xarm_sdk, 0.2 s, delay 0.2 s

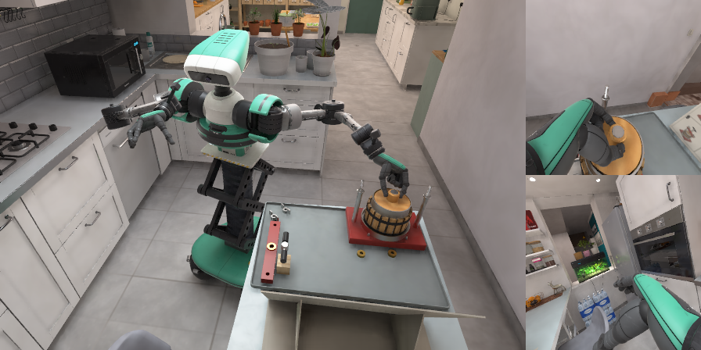R 468 16 315, 59 68 -44, 81 -49 32, 96, tips 15 -12 123, 21 106 124, 4 106 125, -13 107 122, -28 104 102. L 192 742 171, 67 24 -71, 34 -94 1, 18, tips 15 -22 124, 15 -67 125, 7 -45 63, -10 -43 56, -22 -42 51. Base. Camera 1086 733 826, -71 -37 -59, -46 89 0
right.set_servo_cartesian([468.1, 16.3, 314.7, 143.7, -57.3, 90.5])
right.set_gripper_position(850)
right.move_thumb(15.0, -12.1, 123.1)
right.move_index(21.1, 105.7, 124.2)
right.move_middle(4.0, 106.3, 125.3)
right.move_ring(-12.5, 106.7, 121.6)
right.move_little(-28.1, 104.4, 102.2)
left.set_servo_cartesian([191.8, 741.6, 171.4, 179.6, -45.1, 20.1])
left.set_gripper_position(162)
left.move_thumb(14.8, -22.5, 124.4)
left.move_index(14.7, -66.9, 125.2)
left.move_middle(6.6, -44.6, 62.7)
left.move_ring(-10.5, -42.6, 55.6)
left.move_little(-22.1, -41.7, 50.9)
base.move(0.0, 0.0, 0.0)

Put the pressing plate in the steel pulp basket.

right.set_servo_cartesian([468.2, 16.1, 314.6, 143.7, -57.4, 90.5])
right.move_thumb(14.9, -12.0, 123.1)
right.move_index(21.1, 105.6, 124.2)
left.set_servo_cartesian([191.5, 741.4, 161.3, 179.5, -44.9, 20.2])
left.set_gripper_position(25)
left.move_thumb(16.2, -37.5, 121.3)
left.move_index(17.6, -53.2, 121.4)
left.move_middle(6.6, -44.7, 62.7)
left.move_ring(-10.7, -42.9, 55.3)
left.move_little(-21.4, -40.9, 51.5)
